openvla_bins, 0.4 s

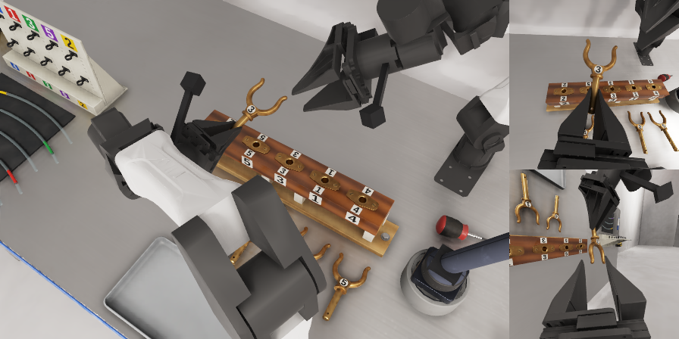R 76 -107 702, -84 17 51, -51 -55 -66, 36. L -34 -66 739, 60 -24 77, 70 62 -35, 11. Camera 764, -2 -57 -82

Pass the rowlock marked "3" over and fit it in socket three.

110 129 149 125 134 130 122 128 128 128 128 128 128 4
